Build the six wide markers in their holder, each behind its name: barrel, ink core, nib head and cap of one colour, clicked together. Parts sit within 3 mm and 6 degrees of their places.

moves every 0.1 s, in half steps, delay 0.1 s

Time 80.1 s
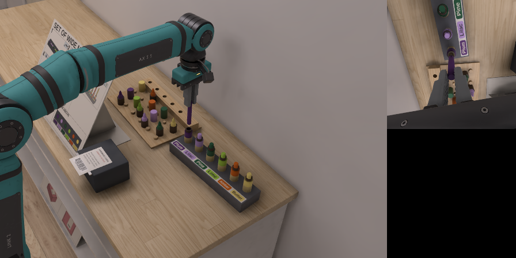C541 R507697507500600500427500432012

hold
R500510497
R500522497
R500534497
R497536497
R499540499
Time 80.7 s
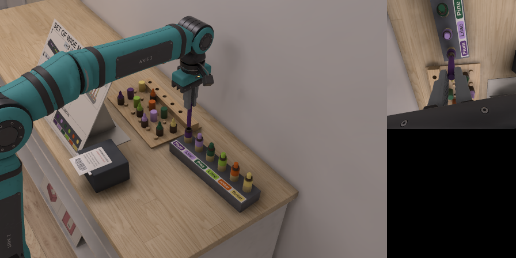C541 R507701507500600500427500432012

R499544499
R499554499
R499562499
R497564497
R499560499
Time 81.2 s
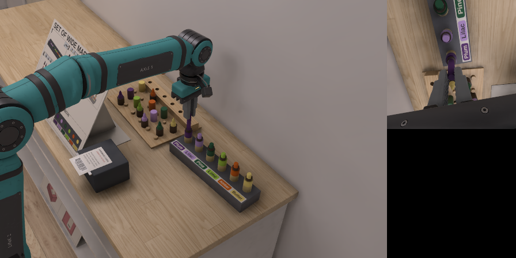C541 R507712507500600500427500432012

R499550499
R500536497
R500520497
R500508497
hold
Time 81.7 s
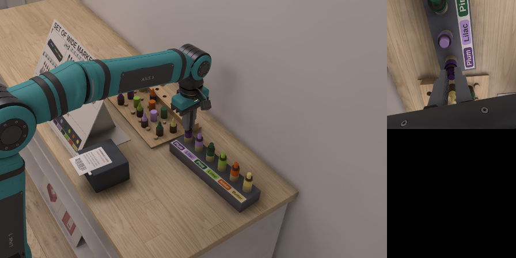C541 R507721507500600500427500432012

hold
R499498499
hold
R499498499500500500518
hold
hold
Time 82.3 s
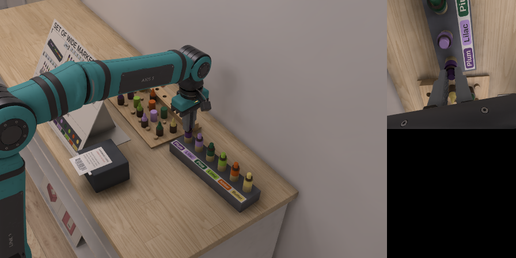C541 R507721507500600500427500432030

hold
hold
hold
R499492499
R499470499
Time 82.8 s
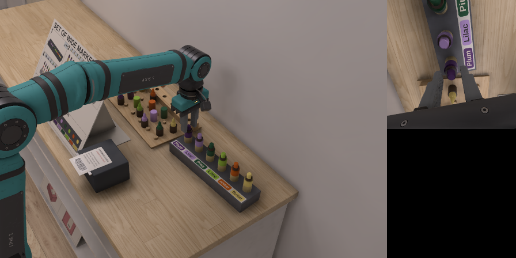C541 R507721507500600500427500432030

R497448500
R489438512500496500500
R480446530500490500508
R466474553500478500500
R454500573500468500500
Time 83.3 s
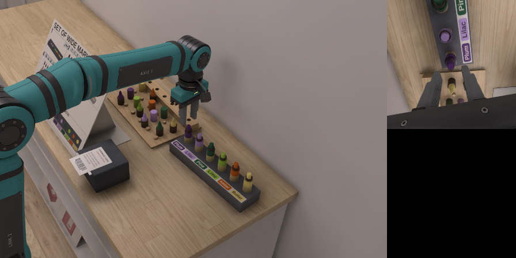C541 R505712509500600500429500429038

R446528583500462500500
R446548584500462500500
R458560566500472500500
R472562544
R486544519
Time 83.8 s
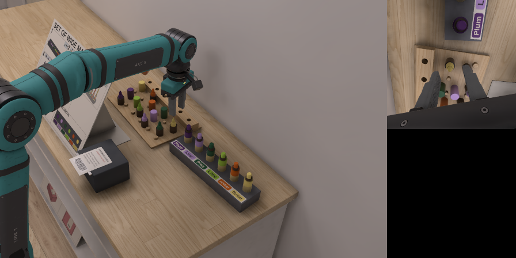C541 R496720525500600499447499415038

R494524506503498501500
hold
hold
hold
R499516498
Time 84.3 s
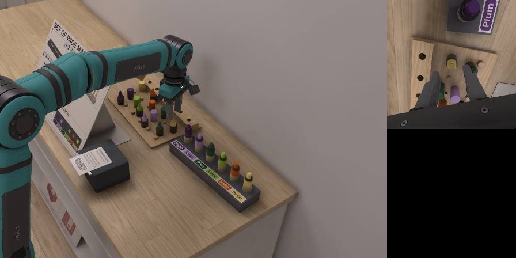C541 R495724527500600500449500414038

R499534498
R499548498
R498552497
R499546498
R498542497
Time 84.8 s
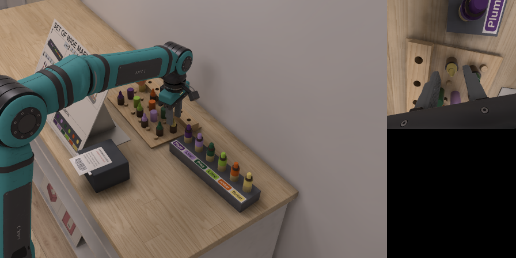C541 R495732527500600500449500414038

R499536498
R499528498
R499518498
hold
hold
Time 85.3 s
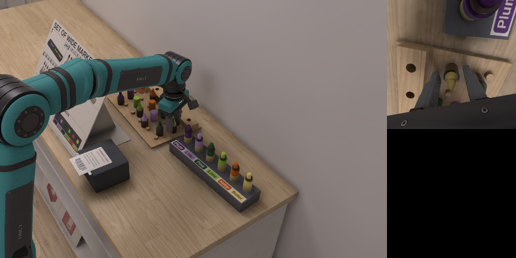C541 R495739527500600500449500414038

R499498498500500500462
hold
hold
hold
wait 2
R501466497
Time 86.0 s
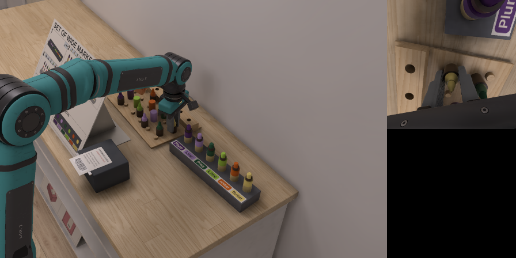C541 R495739527500600500449500414024

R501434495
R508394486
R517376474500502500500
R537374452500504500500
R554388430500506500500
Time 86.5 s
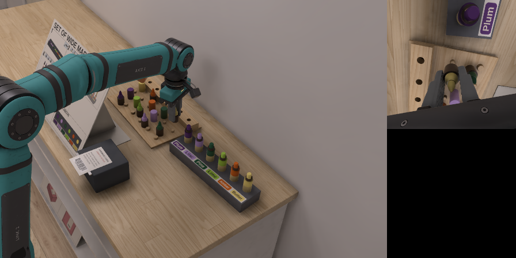C541 R497721524500600500448500415024

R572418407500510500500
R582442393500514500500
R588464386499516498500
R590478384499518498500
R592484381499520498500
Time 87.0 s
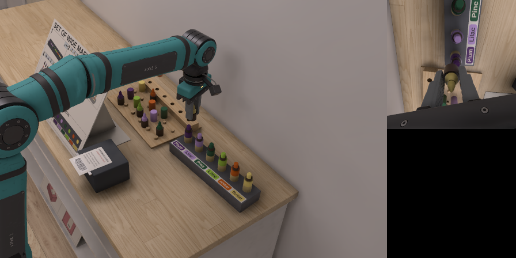C541 R513709504500600501441500420024

R592486379499520498500
R591486380499520498500
R593488380499520498500
R592488381499520499500
R592492381497518500500
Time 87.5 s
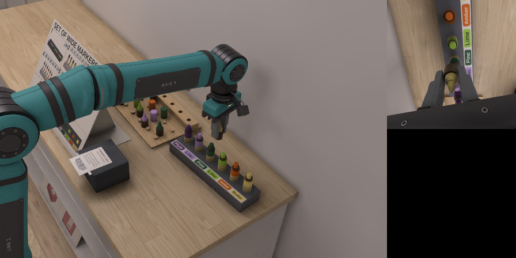C541 R532707480500600501430500429024

R590498383499516499500
R585510388499512499500
R570526409
R550536435
R526530464
